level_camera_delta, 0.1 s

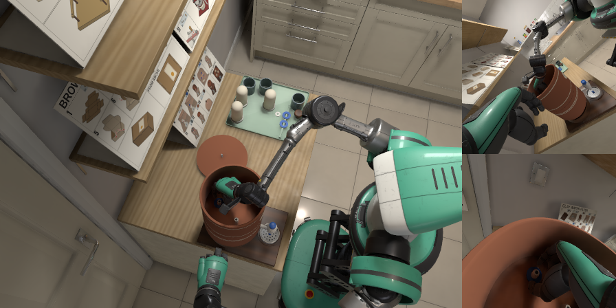R -44 1318 457, -22 96 -15, -58 0 81, 23, tips 16 21 124, 15 72 125, 6 45 63, -10 42 56, -22 42 51. L -45 1168 208, -11 95 29, -24 26 -94, 24, tips 15 -27 124, 23 -67 125, 6 -66 125, -10 -40 66, -22 -40 59. Base. Camera 1556, 0 90 43, 100 0 0

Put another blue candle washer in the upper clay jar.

R500464500500500500505t500497500i500504500m500498507r500499504l500499503 L500500500500500500499t500499500i500500500m500500500r500500500l501500499 B500500500
